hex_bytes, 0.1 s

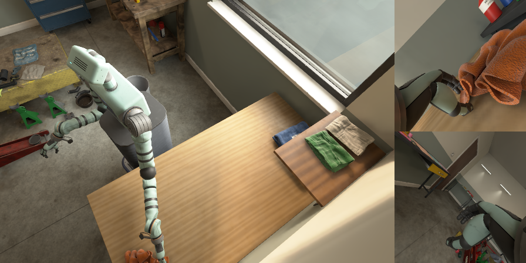R -880 1242 509, -27 93 -27, -66 -38 -65, 43, tips 13 12 105, 18 67 105, 3 67 105. L -150 1318 -53, 14 93 -34, -35 37 86, 32, tips 13 -17 104, 18 -62 105, 4 -62 105. Base. Camera 1342, 2 88 48, 100 -3 0

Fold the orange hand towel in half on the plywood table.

8008008008008008007858008008008008008008008008008067F28127A07F67F8AD88007ED8008008187FB80781F800800800800
